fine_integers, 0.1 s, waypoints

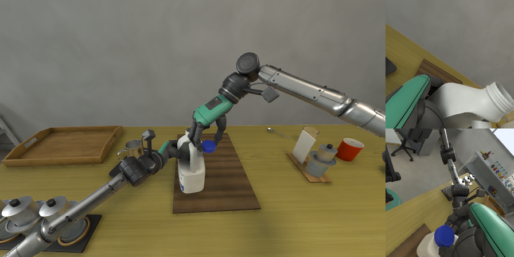R 499 -42 438, 3 0 -100, -34 94 -1, 32, tips 15 22 124, 24 71 126, 6 67 125, -10 43 56, -22 42 51. L 592 9 338, 28 -92 -29, -93 -33 14, 61, tips 6 -5 123, 21 -80 126, 3 -83 126, -12 -87 122, -27 -89 108. Base. Head 0 24. Camera 158 0 703, 85 0 -53, 0 -100 0
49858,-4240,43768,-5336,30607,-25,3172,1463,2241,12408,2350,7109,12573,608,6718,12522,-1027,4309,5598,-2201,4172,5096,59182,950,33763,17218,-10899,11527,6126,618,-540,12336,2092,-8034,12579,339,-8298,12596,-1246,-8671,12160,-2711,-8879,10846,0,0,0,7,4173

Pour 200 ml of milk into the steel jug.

49799,-4184,43838,-5334,30593,-29,1593,1738,4987,11529,2175,5396,12177,617,5706,12222,-1066,4264,5548,-2132,4078,5156,59013,1043,34054,17253,-10837,11434,4637,1669,-4840,11542,2038,-5577,12064,395,-6570,12198,-1261,-8250,12144,-2658,-8457,10944,0,-2,0,-54,4173
